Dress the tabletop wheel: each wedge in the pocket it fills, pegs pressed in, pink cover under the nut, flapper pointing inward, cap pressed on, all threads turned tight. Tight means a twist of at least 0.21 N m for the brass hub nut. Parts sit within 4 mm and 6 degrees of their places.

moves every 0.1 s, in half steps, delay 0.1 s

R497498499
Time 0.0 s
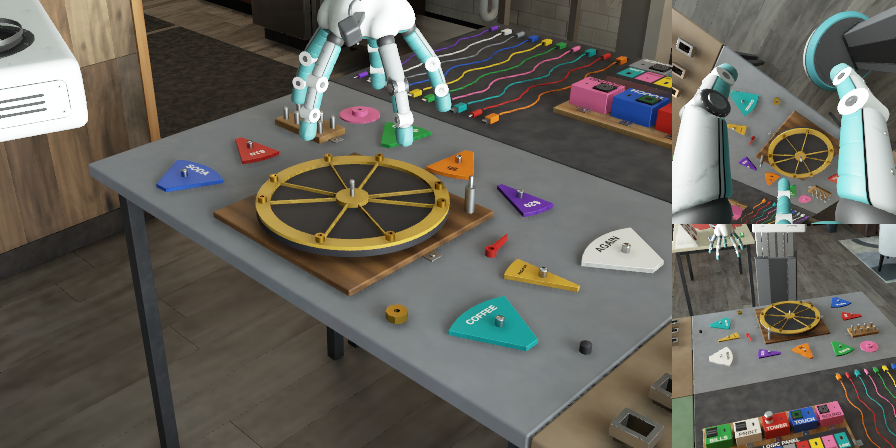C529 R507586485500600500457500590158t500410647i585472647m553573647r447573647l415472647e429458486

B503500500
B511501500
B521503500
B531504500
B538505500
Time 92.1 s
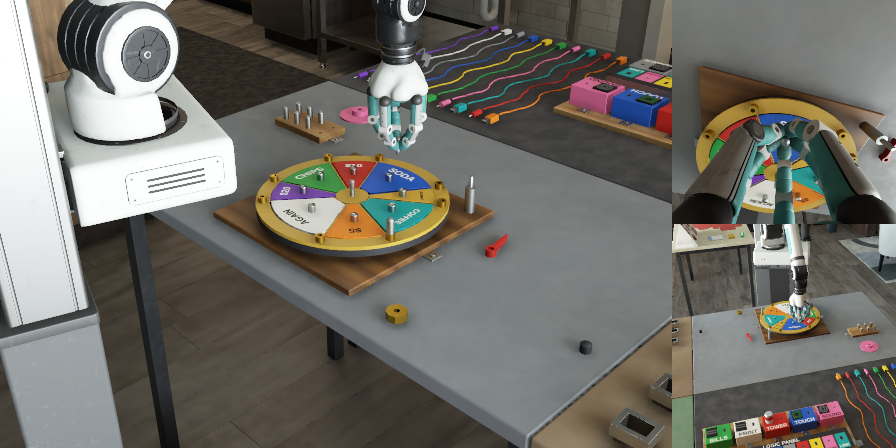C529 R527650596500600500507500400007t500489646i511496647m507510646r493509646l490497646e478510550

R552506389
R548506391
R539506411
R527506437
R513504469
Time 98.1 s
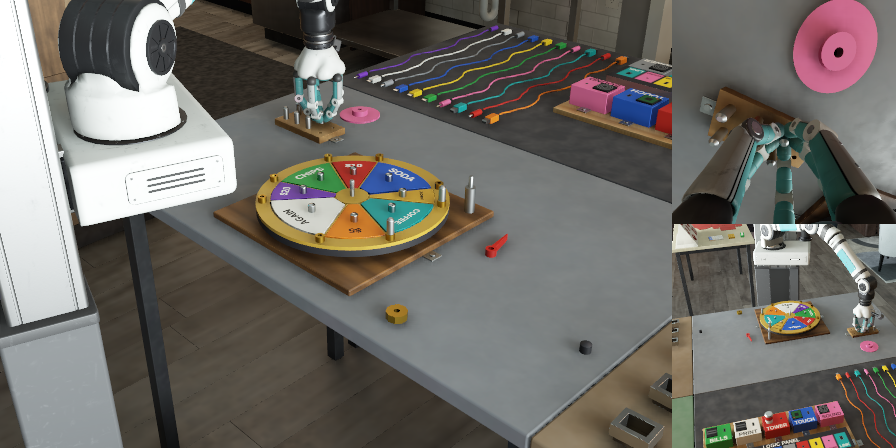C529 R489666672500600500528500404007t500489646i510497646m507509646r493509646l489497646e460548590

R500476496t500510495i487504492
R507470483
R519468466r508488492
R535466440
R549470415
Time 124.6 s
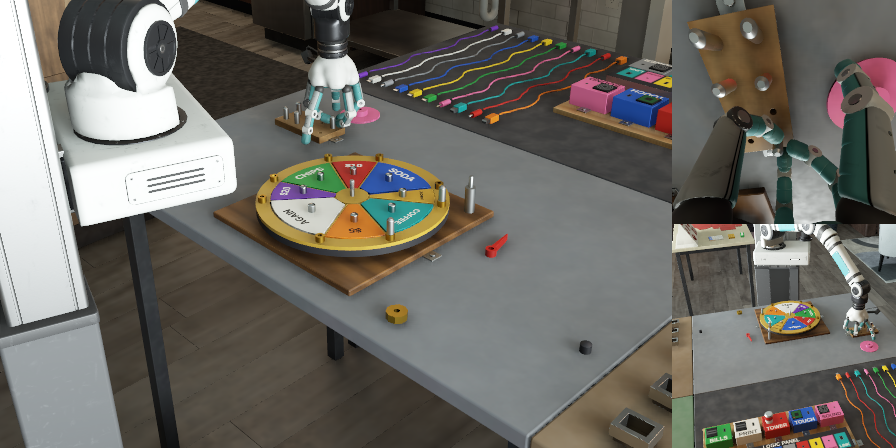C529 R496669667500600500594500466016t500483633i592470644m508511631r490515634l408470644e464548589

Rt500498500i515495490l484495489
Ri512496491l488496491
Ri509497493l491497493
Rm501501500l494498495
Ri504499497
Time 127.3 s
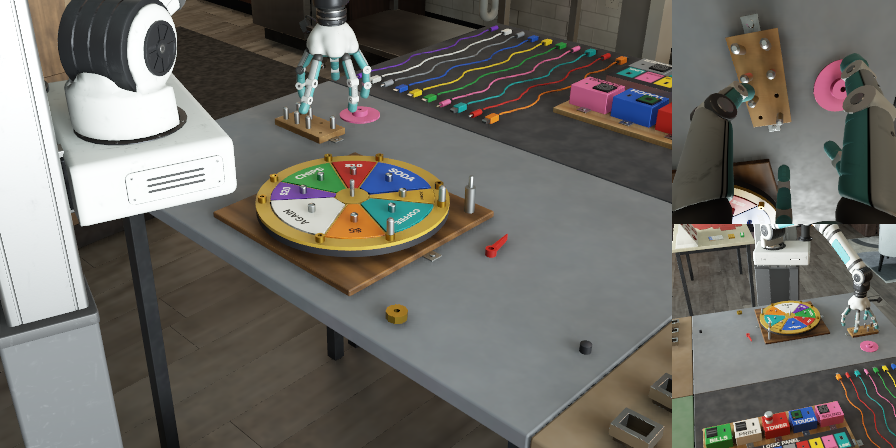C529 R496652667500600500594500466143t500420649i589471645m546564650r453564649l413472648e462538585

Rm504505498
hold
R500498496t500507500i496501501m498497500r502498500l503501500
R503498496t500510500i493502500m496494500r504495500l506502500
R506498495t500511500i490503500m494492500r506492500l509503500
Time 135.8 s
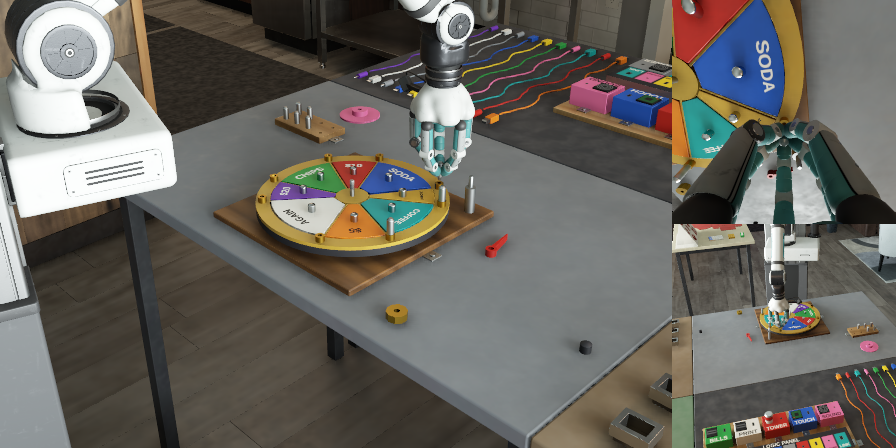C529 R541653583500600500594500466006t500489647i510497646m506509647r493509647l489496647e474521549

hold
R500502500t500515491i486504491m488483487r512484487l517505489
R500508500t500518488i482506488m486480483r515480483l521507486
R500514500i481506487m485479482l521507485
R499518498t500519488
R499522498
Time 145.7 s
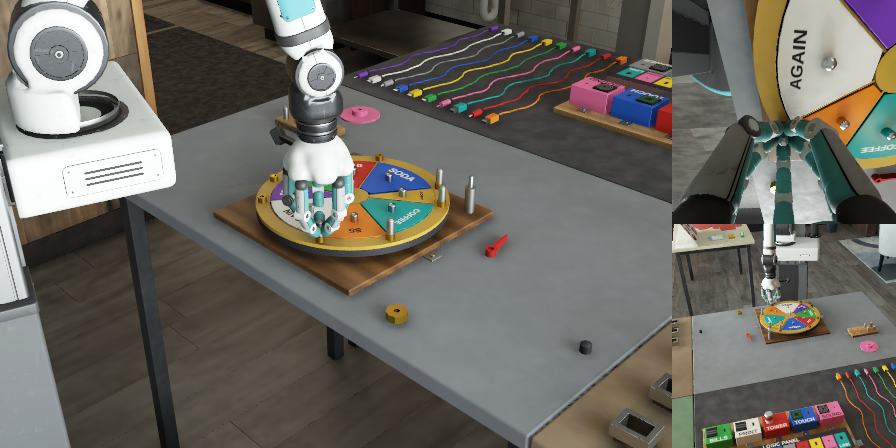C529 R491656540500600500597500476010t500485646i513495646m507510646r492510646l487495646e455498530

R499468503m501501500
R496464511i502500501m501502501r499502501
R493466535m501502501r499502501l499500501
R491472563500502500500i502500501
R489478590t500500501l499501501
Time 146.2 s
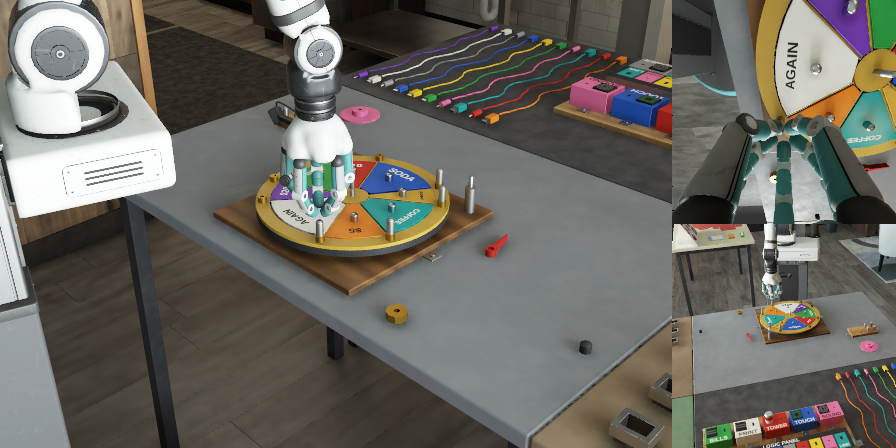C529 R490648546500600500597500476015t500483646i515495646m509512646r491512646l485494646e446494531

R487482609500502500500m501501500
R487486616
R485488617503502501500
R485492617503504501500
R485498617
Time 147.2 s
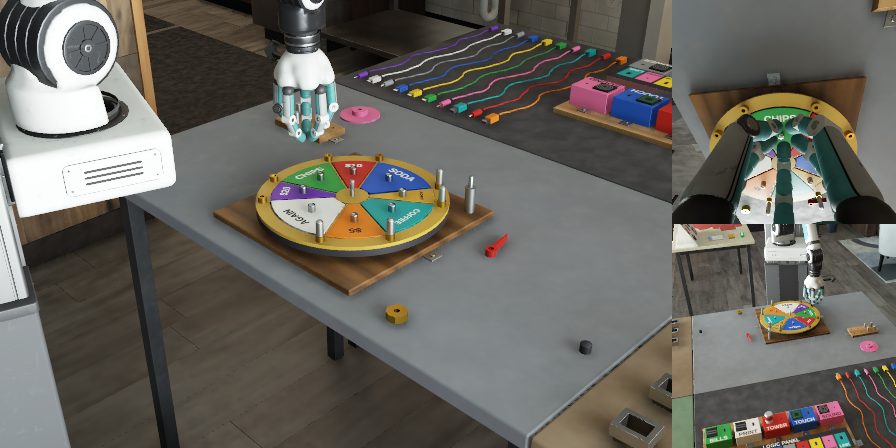C529 R483645609500600500596500470017t500483647i516494647m510513646r491513646l484495647e444504560

R486516614500502500500
R486518614503502501500
R486518614503504501500
R486520614
R487524616502502499500
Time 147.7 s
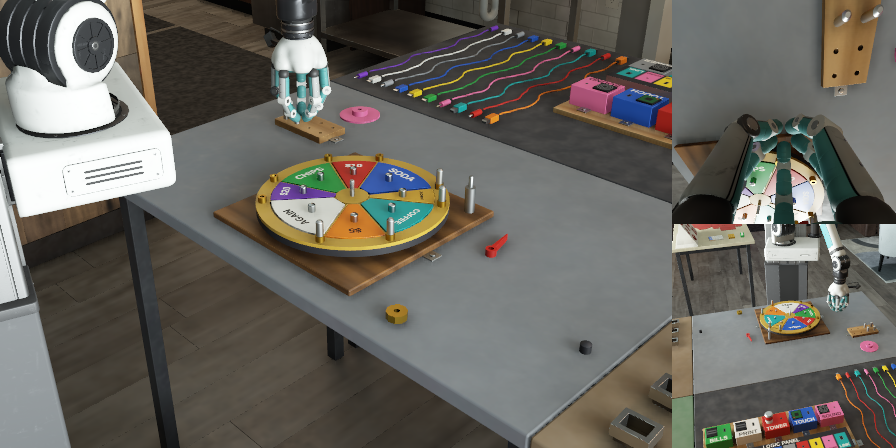C529 R480650641500600499595500468017t500483647i516494647m510513646r491513646l484495647e444519578

R487526616502502499500
R486526610502502499500
R487528589503502501500
R492530564
R498530532
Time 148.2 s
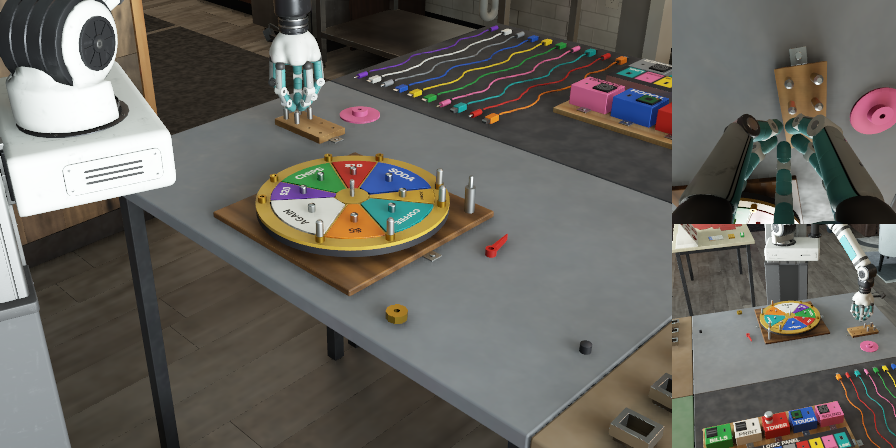C529 R476658670499600499594500466017t500483647i516494647m510513646r491513646l484495647e443541592

R499530507t500502500i498501500m499499500r501499500l502500500
R498526496t500505500i495502500m497497500r503496500l505501500
R498520496502502499500t500505500
R501510497t500506500i495502500m497496500r503496500l505502500
Rt500502500i494502500m497496500r500499500l506502500
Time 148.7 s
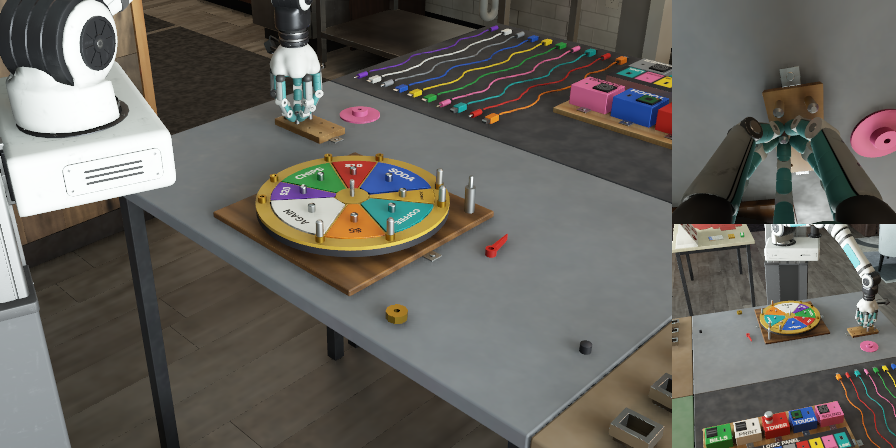C529 R476665673500600500594500466010t500487647i513496647m508511647r492511647l488496647e444546594

Rt500500499i499500499m497496500l501501499
Rt500505497i495502496m498496497r504495496l506502496
Rt500509495i489504493m495492494r508490493l511504492
Rt500512494i486505491m493490491r510488491l515505490
Rt500509496i489504494m494491494r507490494l512504494
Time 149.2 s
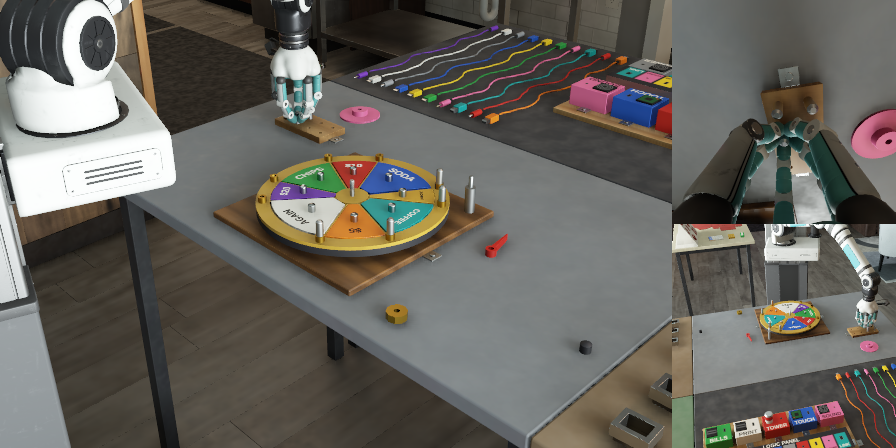C529 R476666673500600500594500466007t500489647i511496647m507510647r493510646l489496647e444546594

Rl511503494
hold
R499496498t500508495
hold
Ri488503493m493491493r507490493l512503493
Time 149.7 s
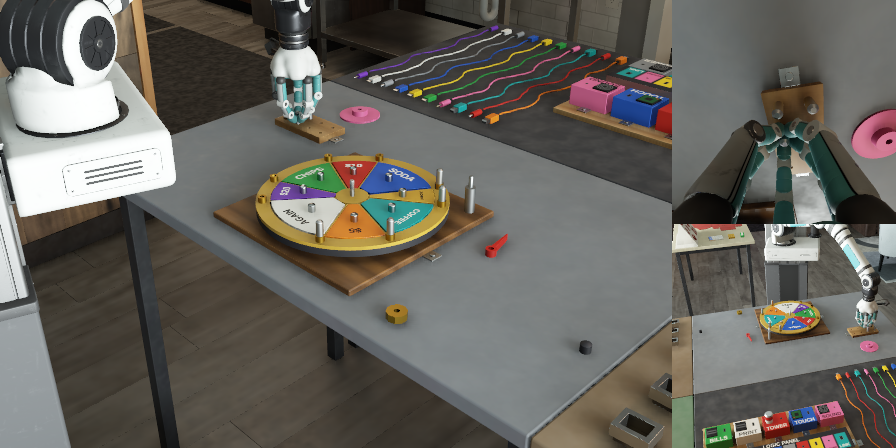C529 R476666673500600500594500466007t500489647i511497647m507510647r493510647l489497647e444546594

hold
Rt500509495m493490493r507489493
R499488494i488504493
R500472491m492490493l513504492
R497462472t500510495i487504492r508489492
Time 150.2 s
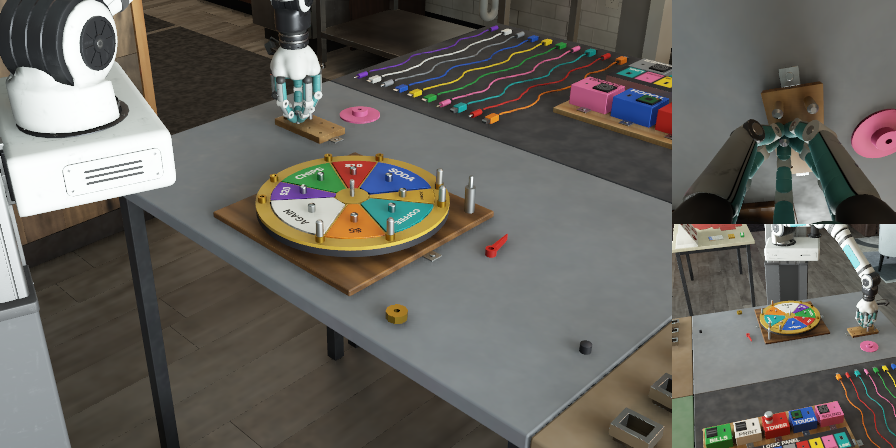C529 R476664673500600500594500466007t500489647i511496647m507510646r493509647l489496647e443543593

R492464444
R490464413
R488466387
R487470375t500510494m492489492r508488492l514504492
R486474373t500511494i485505491m491488491r509487491l515505491
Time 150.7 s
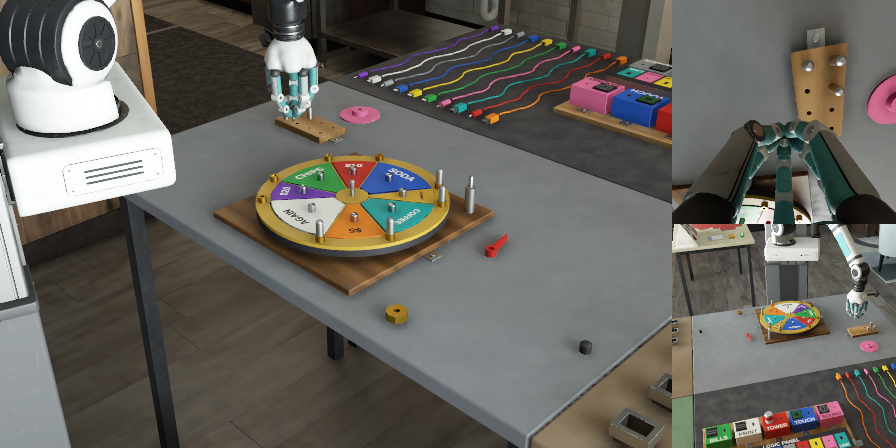C529 R474655652500600501594500466007t500489647i511497647m507510646r493510647l489496647e442521581

R486478373t500511493m491488490l515505490
R485482371r509487490
R485486371
R488490372
R488494372
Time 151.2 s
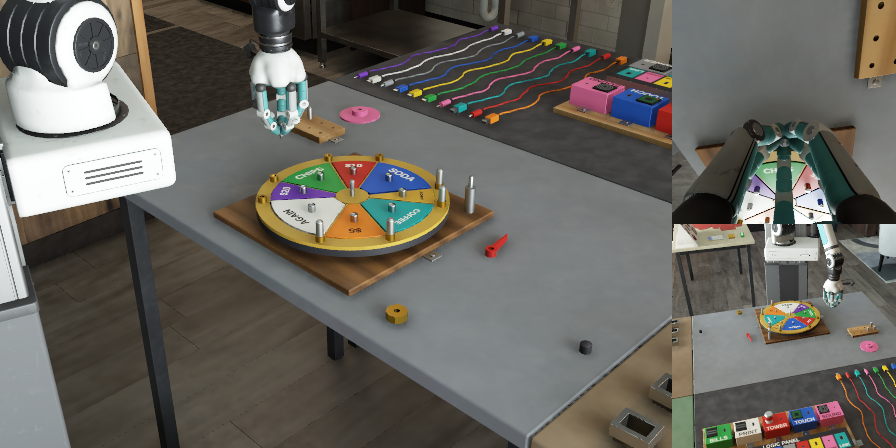C529 R470650618500600501594500466007t500489646i511497647m507510646r493509646l490497647e440504563

R486498373
R486502373
R486508373
R488510386
R489510411
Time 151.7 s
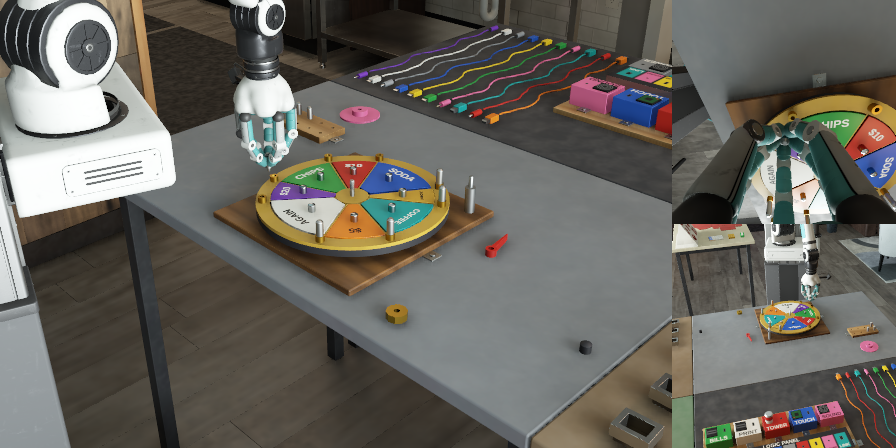C529 R467651583500600501594501466007t500489646i511497647m507510646r493509646l490497646e439496548

R493508445
R497504477
Rt500511494i484505490r510488491l514504491
hold
hold
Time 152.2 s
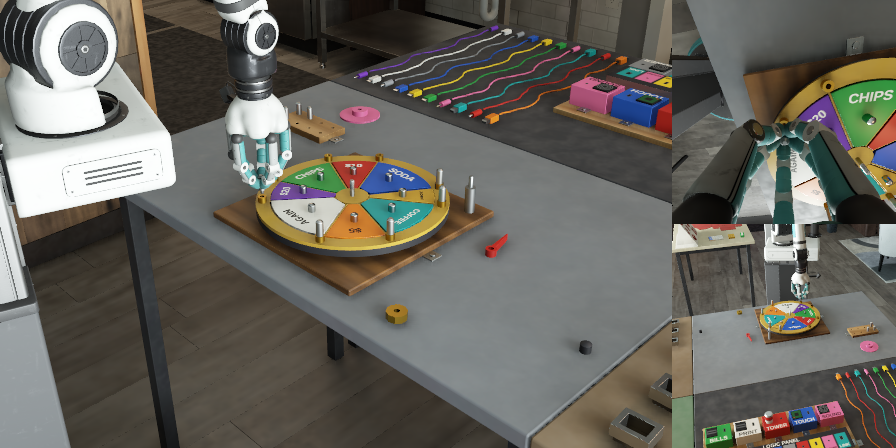C529 R465653574500600500594500465007t500489646i511497647m507510646r493509646l490497646e440495546

hold
hold
R499500498
hold
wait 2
R501504497t500515491i478506485m488482487r514484486l520506487
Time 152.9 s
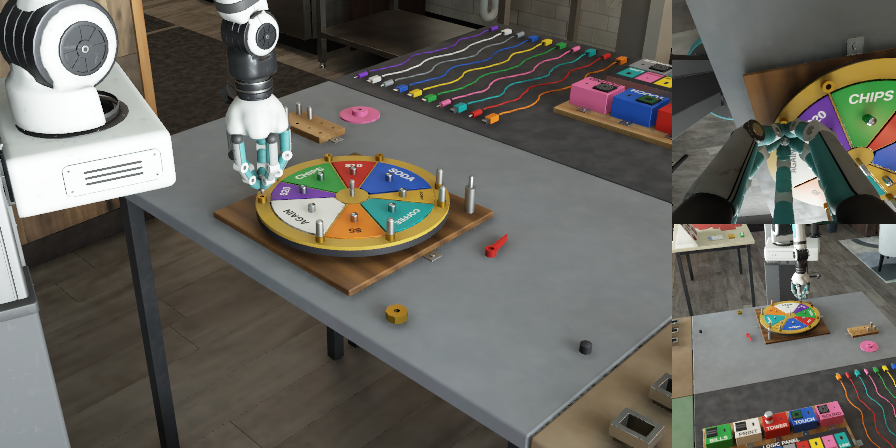C529 R465653574500600500594500466007t500489647i511497647m507510646r493509646l490497646e440496547

R501510497t500516490i477507483m487481485r515482485l521506486
R499514498l521506485
R499518498t500511493i483505488m491487490r511488490l515504490
R501524497t500513492i481506487m490485488r513486488l517505489
R501530497t500514492i479506486m488483487r514484487l519506488
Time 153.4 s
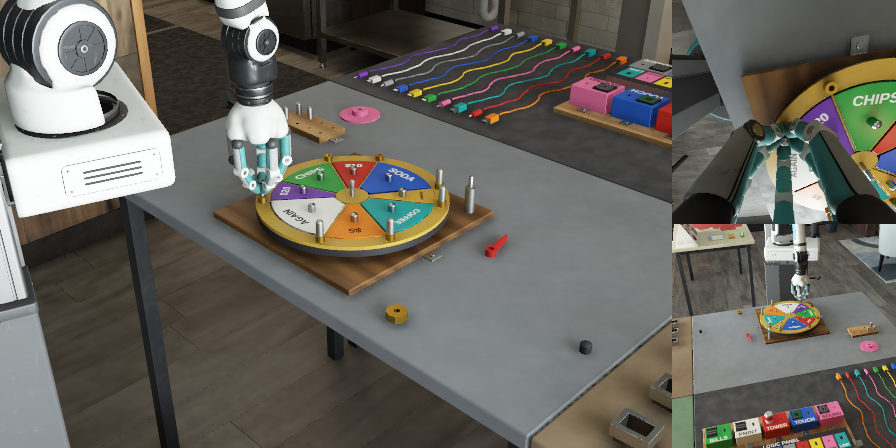C529 R465656574500600500594500466006t500490646i511496646m507510646r493509646l490497646e442497549

R499526498t500517490i477507484m487482486r514481485l522507485
hold
hold
R501514497t500509495i488504493m493491494r507490493l512504493
R502508499t500499500i499500500m500499500r501500500l501500500
R500504500i501500500m500501500r500501500l499500500
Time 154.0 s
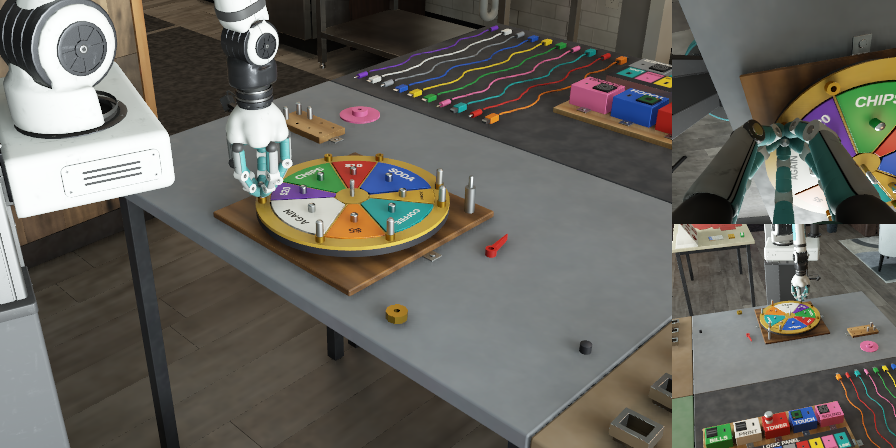C529 R465657574500600500594500466006t500489647i511496646m507510645r493509646l490497646e443498549

R499502498t500499500
R501500497i501500499m500500499r500500499l500500499
R501494497t500499499m501500499r500500499l500500499
R499484498t500497499i503499499m502503499r498503499l497499499
R499472498t500497499i503499500
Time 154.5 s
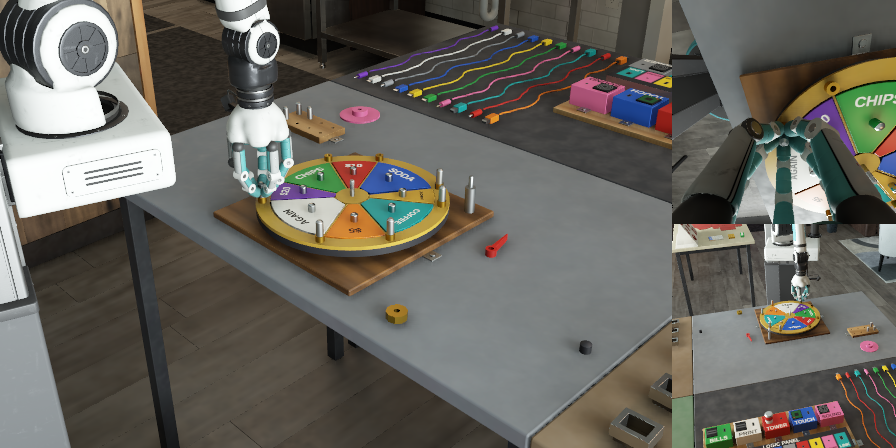C529 R466656574500600500594500466011t500487647i513496646m508511645r492511646l487496646e442497548

R501464502i502499500m501502500l497499499
R500460509500498500500m501501501l498500501
R504464534t500499501i501500501r500501501l499500501
R509472563500498500500m500500501
R516478590m500500501
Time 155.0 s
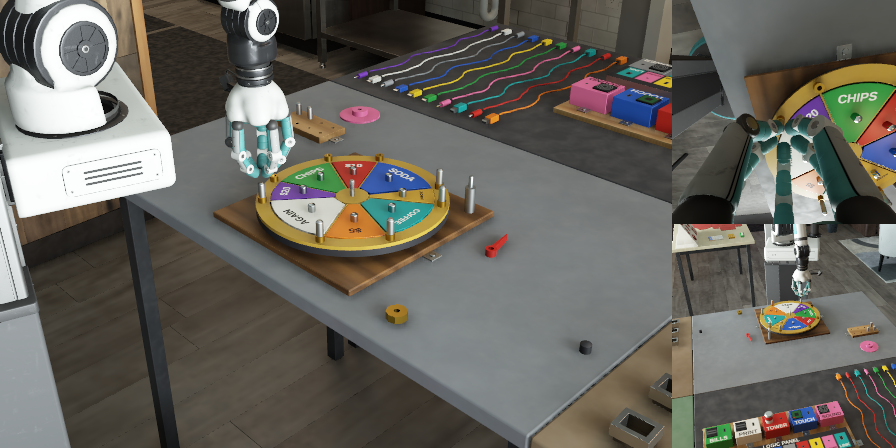C529 R466647579500600500594500467017t500484646i515495646m509514646r490514646l484495646e436494545

R520484606500498500500
R519490614500496500500
R517494614
R517498614503496501500
R519504614503496501500
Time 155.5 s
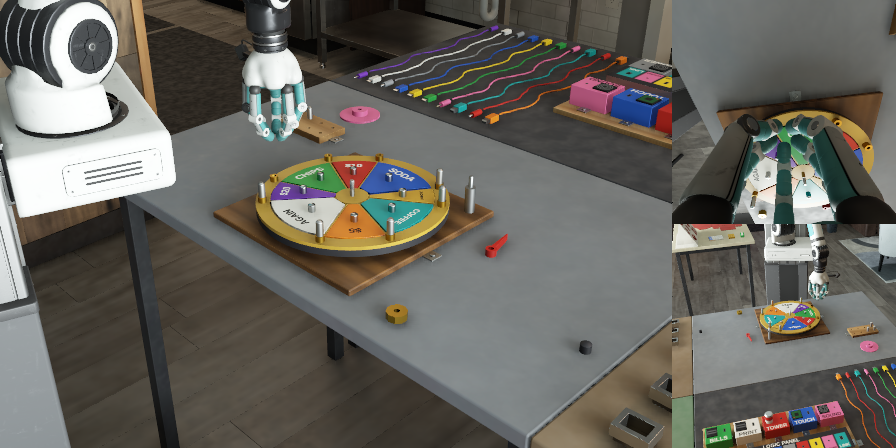C529 R471644609500600499595500469017t500483647i516495647m510514646r490514646l484495646e438501559

R519508614
R517512614502496499500
R517516614
R517520614502496499500
R519522614
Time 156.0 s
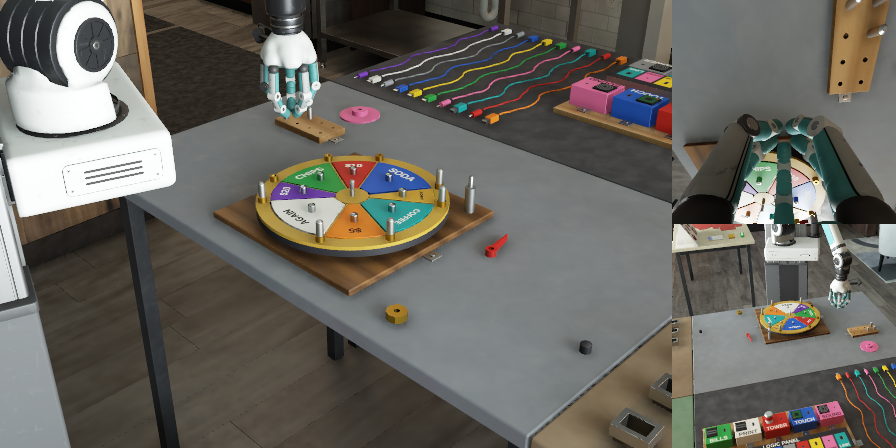C529 R477648642500600499596500472017t500483647i516495647m510514646r490514646l484495646e442517577

R519524614502496499500
R519524609
R516526604502496499500
R512528588
R511530566
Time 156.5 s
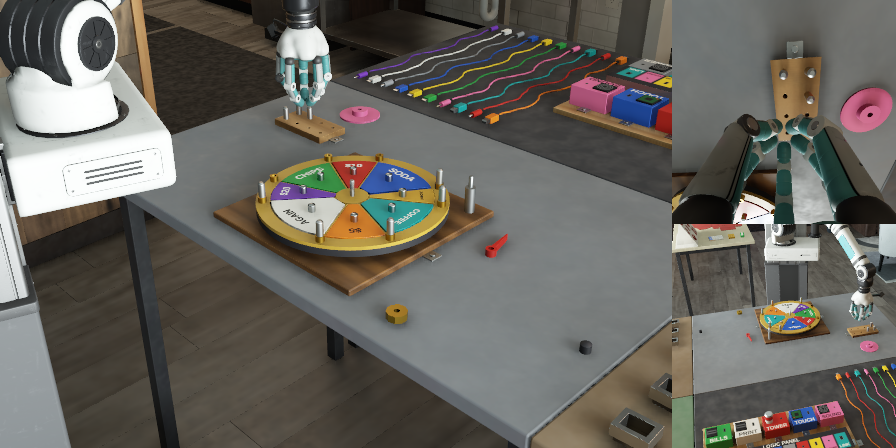C529 R482655672500600499597500475017t500483647i516495647m510514646r490514646l484495646e445544593

R507530537
R502532513t500502500i499500500m500499500
R500528500t500505500i495501500m498496500r502497500l504501500
R498524496t500506500r503496500
R499514498t500506500i495502500m497496500l505501500
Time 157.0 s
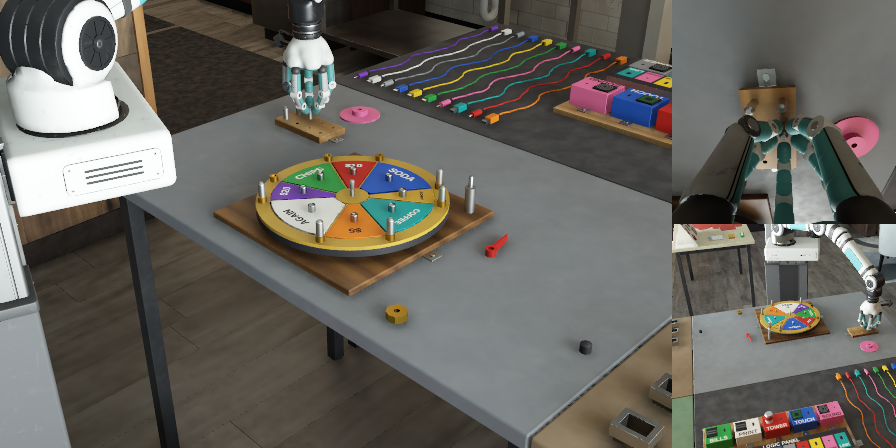C529 R483664679500600499597500476014t500486647i514495647m509512647r491513647l486495647e446555596

Rt500506500i494502500m497496500r503496500l505502500
Rt500501499i494502499m499500500r500499500l503501500
Rt500504498i496501498m498497498r502497498l503501498
Rt500508495i491503494m495492494r506492494l509502494
Rt500512493i486504490m491487491r509488491l514504491
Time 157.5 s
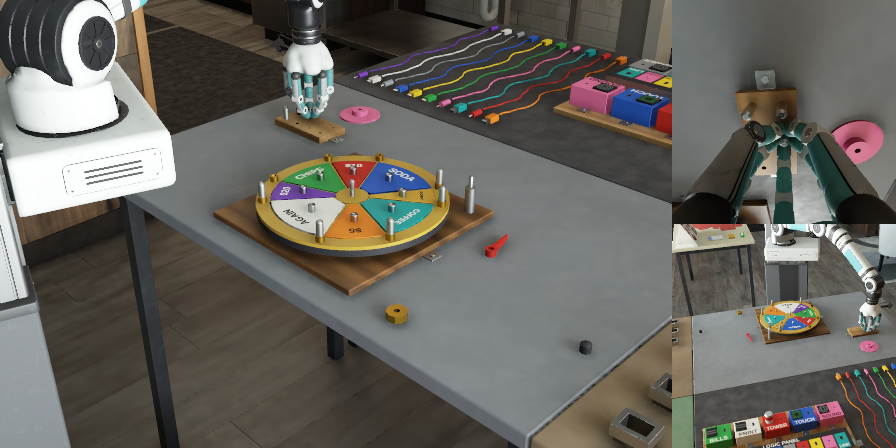C529 R483666679500600500597500476009t500489648i511497648m507511647r492511647l488496647e446555596

R500496496t500513492i484505489m490486490r510486490l516505490
R499484494
R498468487t500512493
R495460462i486505491
R490460436
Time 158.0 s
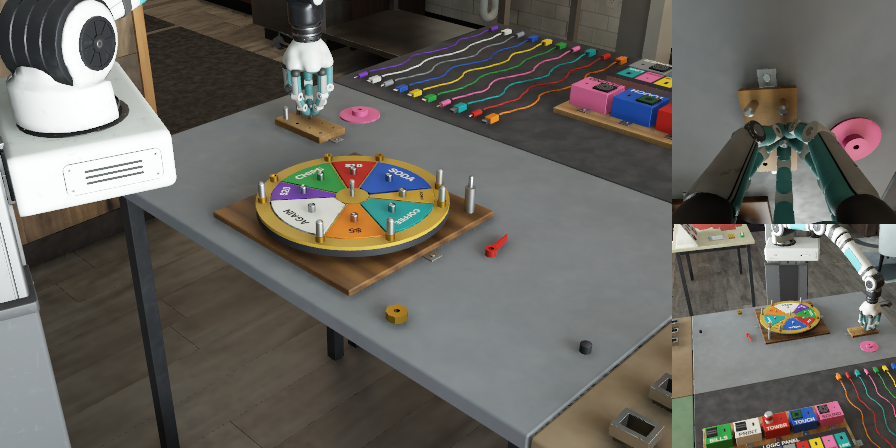C529 R483662677500600500597500476007t500490647i510497647m507509646r493510646l489497646e446548594

R486464409
R484472392
R480478380
R479482374
R479486372
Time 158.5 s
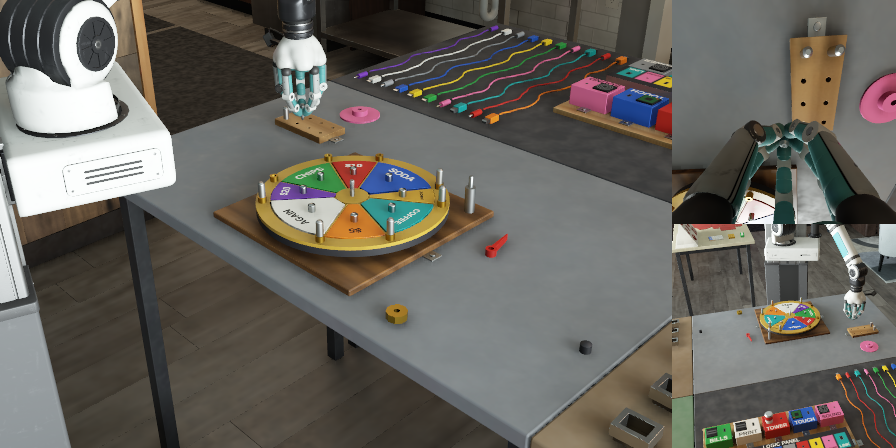C529 R478654650500600500597500476007t500490647i510497647m507509646r493510646l489497646e444521580

R480490369
R480494369
R480496369
R479498372
R479500372
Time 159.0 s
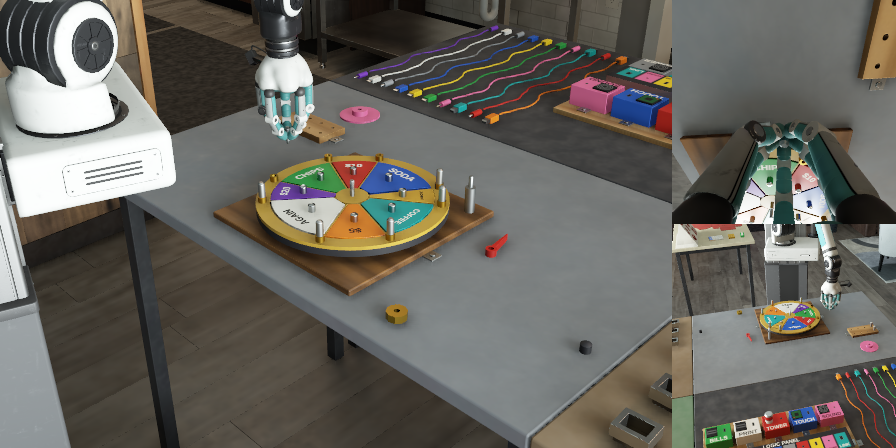C529 R473653616500600500597500476007t500490647i510497647m507509646r493510646l489497646e441505564

R482500388
R487500415
R492500448
hold
hold
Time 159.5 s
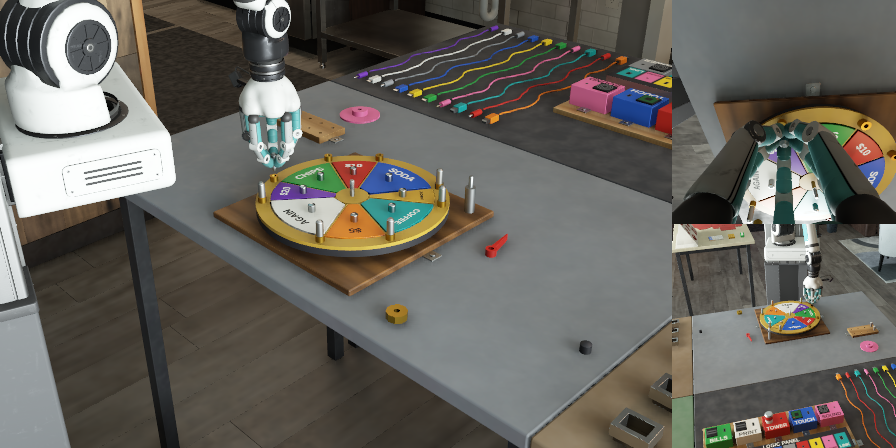C529 R469653593500600500597500476007t500490647i510497647m507509646r493510646l489497646e441500555

hold
R499500498
R498504496t500516491i481506487m486483486r514482485l521507486
R499508498t500517490i479506486m485482484r514481484l522507484
R499514498
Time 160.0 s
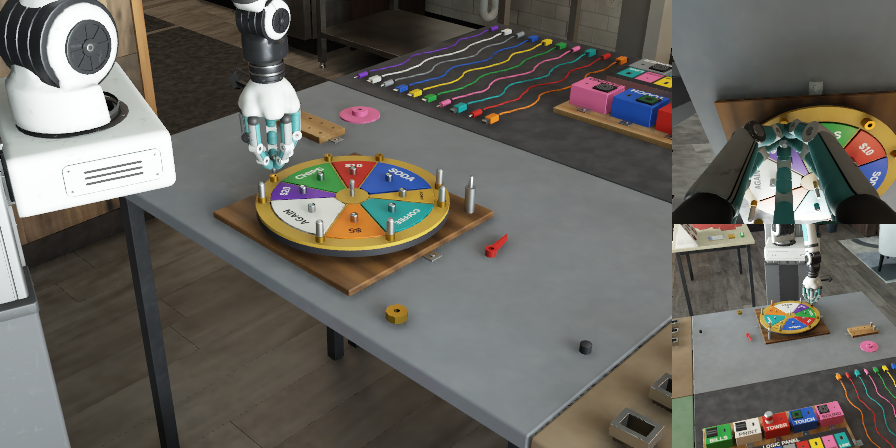C529 R469654593500600500597500476006t500490647i510497647m507509646r493510646l489497646e441501556

R499518498t500517489i479506485r514480483
R499520498
R498526496
R500522496
Ri478507484m487481485r514482485
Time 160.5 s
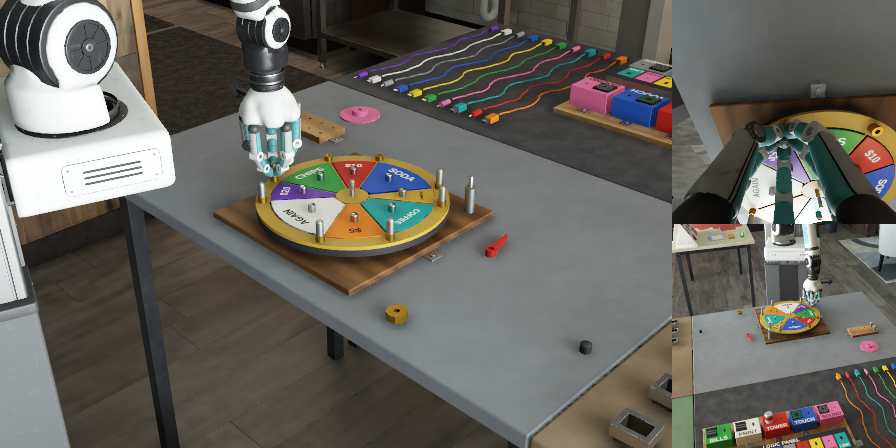C529 R469657593500600500597500476006t500490647i509497646m507509646r493510646l489497646e443502559

hold
hold
R500510496t500509495i488504493m493490493r507490493l511504493
R500504496t500500501i499500500m499500500r500499500l501500500
R500500496t500499500i501500500m500501500r499500500l499500500
R500498496
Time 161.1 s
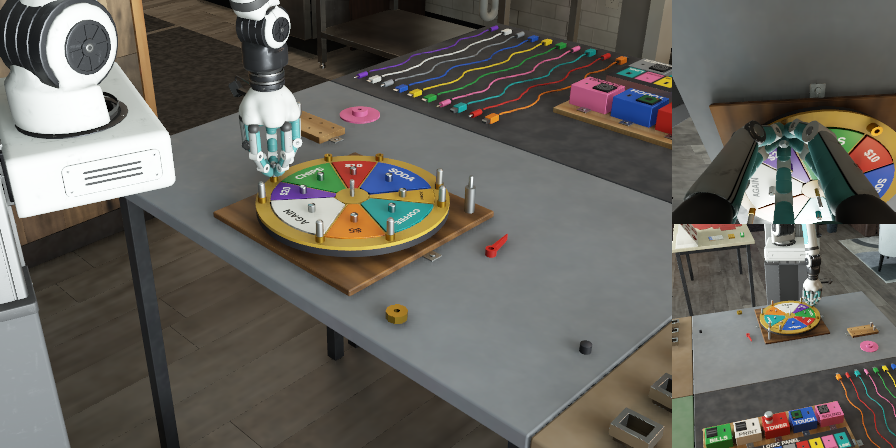C529 R469657593500600500597500476009t500488648i511496647m508510646r492511646l488496647e443502558

R498498496t500500499i500500499m500500499r500500499l500500499
R498494496t500500499i500500499m500501499r500501499l499500499
R499482498t500496499i504499499m502504499r498504499l496499499
R499472498t500494499i505498499m503504500r497505500l495498500
R499466503r497504501l497499501
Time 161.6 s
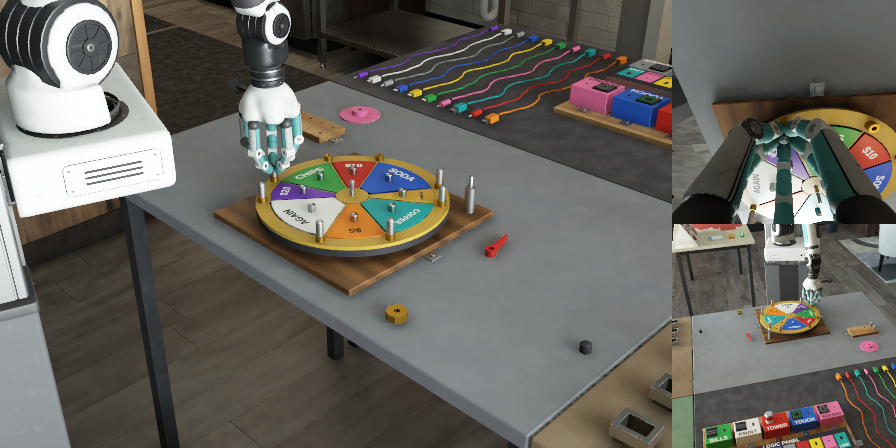C529 R469654593500600500597500476016t500485647i514496646m509513645r490513645l485495645e441500556

R498466510t500498500i502499501m501501501r499501501
R501470538500502500500
R500478567500506500500r501498500
R499486597500508500500
R500492616500508500500
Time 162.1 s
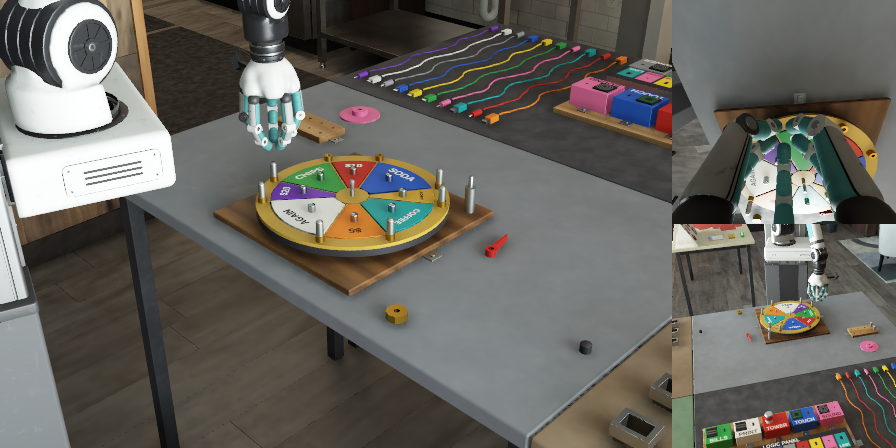C529 R469647608500600499596500472019t500483647i516495647m510514646r490514646l484495647e438501559

R501498623500508500500
R499504623503510501500
R499510623503510501500
R499514623502510499500
R500518625502510499500
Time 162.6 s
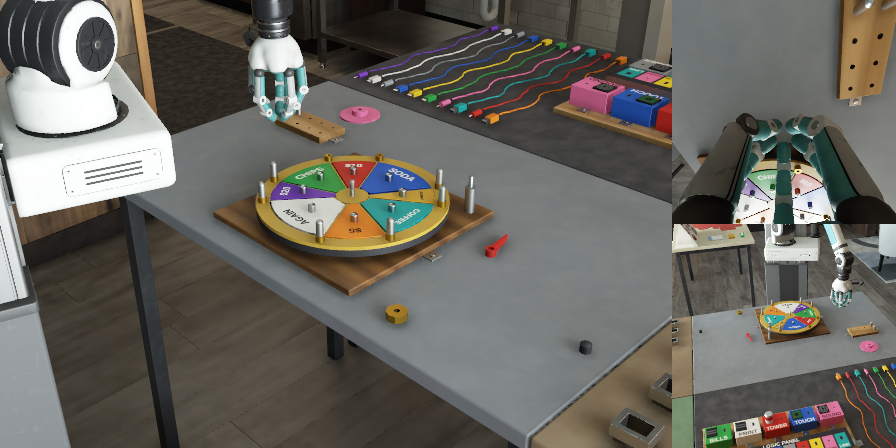C529 R470649642500600499593499463018t500483647i516495647m510514646r490514646l484495647e439515577

R499520623503508501500
R500524621503508501500
R502526615502510499500
R501528596502508499500
R500530572502506499500
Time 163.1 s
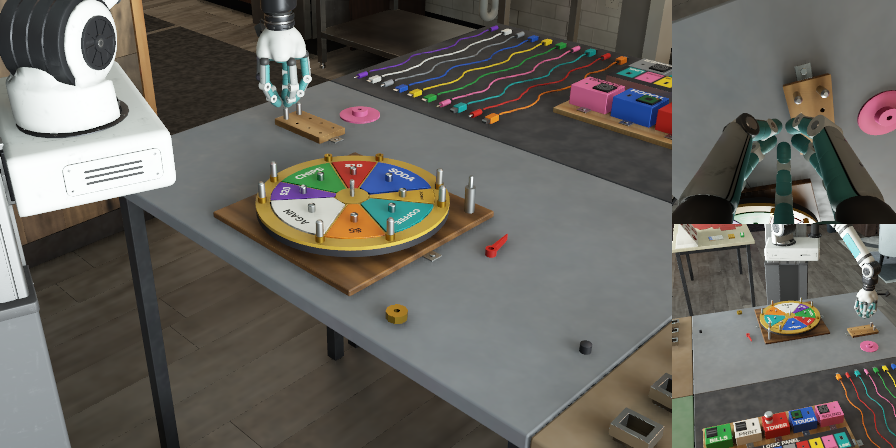C529 R470657674500600499590499456018t500483647i516495647m510514646r490514646l484495647e440539593

R499530538
R499532512t500501500i498501500m499499500l501500500
R501528497t500505500i495502500m497496500r502497500l504502500
R500522496i495502500l505502500
R501512497t500505500i494502499m497496500r503497500
